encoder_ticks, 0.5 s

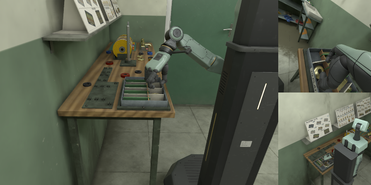R joints -87 -5 128 28 -95 -39, -6 385 52, -2 2 -100, -71 71 3, 26, tips 22 24 128, 22 88 130, 8 52 90, -14 48 80. Torso joints 672. Base. Camera -821 479 407, 90 -1 -43, 0 -100 2
1062,1989,3508,2363,970,1603,26,22,24,128,22,88,130,8,52,90,-14,48,80,672,0,0,2048

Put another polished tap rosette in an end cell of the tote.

1131,1982,3515,2367,976,1596,27,22,23,128,22,89,130,8,52,90,-14,48,80,672,0,0,2048
